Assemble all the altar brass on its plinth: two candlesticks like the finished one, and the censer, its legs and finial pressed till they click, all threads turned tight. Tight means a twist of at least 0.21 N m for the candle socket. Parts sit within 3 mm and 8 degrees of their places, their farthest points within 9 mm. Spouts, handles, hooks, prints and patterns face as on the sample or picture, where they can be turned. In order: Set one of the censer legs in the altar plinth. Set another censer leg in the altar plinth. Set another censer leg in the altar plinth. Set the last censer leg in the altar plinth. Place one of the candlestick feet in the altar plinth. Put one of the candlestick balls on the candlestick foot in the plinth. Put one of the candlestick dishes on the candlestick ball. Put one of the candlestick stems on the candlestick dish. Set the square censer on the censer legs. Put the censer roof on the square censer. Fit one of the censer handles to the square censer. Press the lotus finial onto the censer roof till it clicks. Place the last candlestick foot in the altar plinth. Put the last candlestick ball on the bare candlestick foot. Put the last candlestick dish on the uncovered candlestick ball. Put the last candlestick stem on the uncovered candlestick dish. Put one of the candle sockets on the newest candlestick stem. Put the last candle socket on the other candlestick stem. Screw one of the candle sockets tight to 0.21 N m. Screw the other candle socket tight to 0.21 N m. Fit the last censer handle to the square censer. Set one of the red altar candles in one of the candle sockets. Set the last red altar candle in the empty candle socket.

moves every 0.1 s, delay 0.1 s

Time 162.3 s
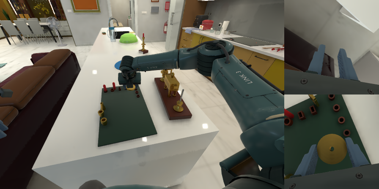C538 R491594385500587550600501499053e557529329 L369594310500600500559500419026e371534235 E478538

R553477481500517500500
R553477481500517499500
R552476481499518499500
R552476481499518500500
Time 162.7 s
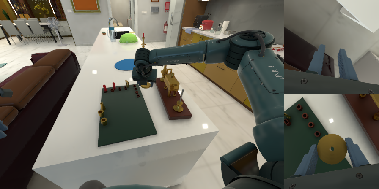C538 R512584376512587548597501475053e574523324 L369594310500600500559500419026e371534235 E478538

R551476481500517500500
R552477480500517500500e536492481
R551477480500517499500
R552478480500517499500
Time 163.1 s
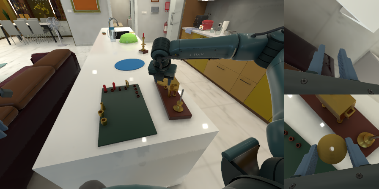C538 R533575368523587544588501452053e589520316 L369594310500600500559500419026e371534235 E478538

R550486481499517500500
R545497483499515500500
R531509489500510499500
R516516494500506499500
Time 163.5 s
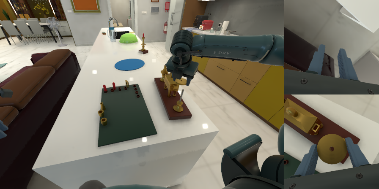C538 R551573361531587538577501436053e601524309 L369594310500600500559500419026e371534235 E478538

R505513497
hold
hold
R500499500
hold
